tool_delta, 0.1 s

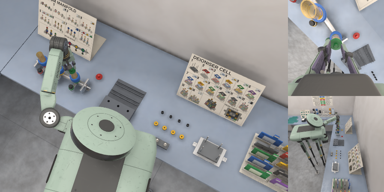R -440 1561 850, 0 100 0, 90 0 43, 30. Base. Camera 1771, -2 92 40, 100 2 0

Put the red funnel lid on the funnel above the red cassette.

R497506463500500501500
